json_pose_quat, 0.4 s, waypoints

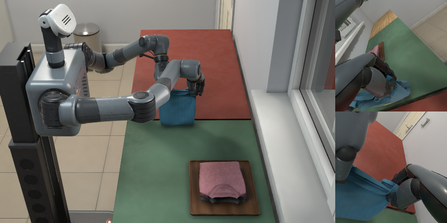R 570 208 153, 1 3 -100, 29 96 4, 2, tips 18 42 121, 25 60 125, 6 60 124, -13 54 121. L 424 211 154, 1 -5 -100, -18 98 -5, 0, tips 18 -42 121, 24 -58 125, 6 -58 125, -13 -52 121. Base. Camera 507 -1435 1224, -3 81 -58, 100 2 -1
{"right": {"position": [0.570, 0.208, 0.153], "rotation": [0.003, 0.145, 0.989, 0.018], "gripper": 0.002, "thumb": [0.018, 0.042, 0.121], "index": [0.025, 0.060, 0.125], "middle": [0.006, 0.060, 0.124], "ring": [-0.013, 0.054, 0.121]}, "left": {"position": [0.424, 0.211, 0.154], "rotation": [0.001, -0.092, 0.995, -0.025], "gripper": 0.000, "thumb": [0.018, -0.042, 0.121], "index": [0.024, -0.058, 0.125], "middle": [0.006, -0.058, 0.125], "ring": [-0.013, -0.052, 0.121]}, "base": [0.000, 0.000, 0.000]}

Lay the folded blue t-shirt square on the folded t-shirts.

{"right": {"position": [0.572, 0.166, 0.188], "rotation": [-0.001, 0.123, 0.992, 0.022], "gripper": 0.000, "thumb": [0.020, 0.062, 0.112], "index": [0.024, 0.044, 0.119], "middle": [0.006, 0.052, 0.121], "ring": [-0.013, 0.053, 0.121]}, "left": {"position": [0.424, 0.169, 0.188], "rotation": [0.001, -0.072, 0.997, -0.006], "thumb": [0.020, -0.062, 0.112], "index": [0.024, -0.042, 0.119], "middle": [0.006, -0.050, 0.121], "ring": [-0.013, -0.051, 0.121]}}
